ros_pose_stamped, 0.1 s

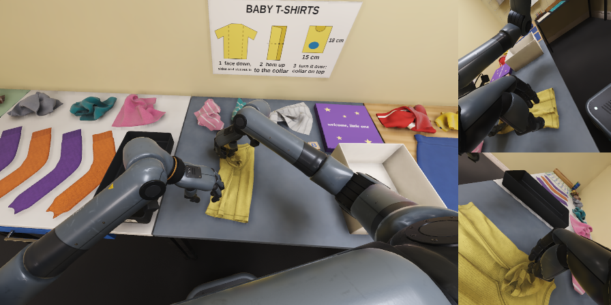R 565 -123 55, -2 -7 -100, 30 95 -8, 3, tips 17 39 123, 24 58 124, 6 58 124, -14 59 121. L 369 -11 143, -1 0 -100, 5 100 0, 30, tips 17 -24 124, 26 -70 125, 6 -70 125, -15 -70 121. Base. Head -14 53. Camera 123 -18 663, 59 -15 -79, -25 -97 0
right_pose: {position: {x: 0.5649, y: -0.1226, z: 0.0545}, orientation: {x: -0.153, y: -0.988, z: 0.038, w: 0.005}}
right_gripper: {position: 0.0029}
right_thumb: {thumb_x: 0.0172, thumb_y: 0.0385, thumb_z: 0.1226}
right_index: {index_x: 0.0245, index_y: 0.0575, index_z: 0.1239}
right_middle: {middle_x: 0.0056, middle_y: 0.0583, middle_z: 0.1240}
right_ring: {ring_x: -0.0136, ring_y: 0.0585, ring_z: 0.1212}
left_pose: {position: {x: 0.3688, y: -0.0110, z: 0.1429}, orientation: {x: -0.024, y: -1.000, z: 0.002, w: 0.004}}
left_gripper: {position: 0.0301}
left_thumb: {thumb_x: 0.0166, thumb_y: -0.0235, thumb_z: 0.1237}
left_index: {index_x: 0.0256, index_y: -0.0700, index_z: 0.1250}
left_middle: {middle_x: 0.0056, middle_y: -0.0701, middle_z: 0.1245}
left_ring: {ring_x: -0.0146, ring_y: -0.0701, ring_z: 0.1208}
base: {forward: 0.0000, left: 0.0000, turn_left: 0.000}
head: {pan: -0.248, tilt: 0.918}

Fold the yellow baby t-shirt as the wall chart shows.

right_pose: {position: {x: 0.5668, y: -0.1200, z: 0.0354}, orientation: {x: -0.152, y: -0.988, z: 0.038, w: 0.003}}
right_gripper: {position: 0.0000}
right_thumb: {thumb_x: 0.0172, thumb_y: 0.0355, thumb_z: 0.1236}
right_index: {index_x: 0.0245, index_y: 0.0575, index_z: 0.1249}
right_middle: {middle_x: 0.0056, middle_y: 0.0573, middle_z: 0.1250}
right_ring: {ring_x: -0.0140, ring_y: 0.0591, ring_z: 0.1213}
left_pose: {position: {x: 0.3686, y: -0.0113, z: 0.1429}, orientation: {x: -0.024, y: -1.000, z: 0.002, w: 0.004}}
left_gripper: {position: 0.0302}
left_thumb: {thumb_x: 0.0167, thumb_y: -0.0234, thumb_z: 0.1237}
left_index: {index_x: 0.0254, index_y: -0.0701, index_z: 0.1250}
left_middle: {middle_x: 0.0056, middle_y: -0.0702, middle_z: 0.1245}
left_ring: {ring_x: -0.0145, ring_y: -0.0701, ring_z: 0.1208}
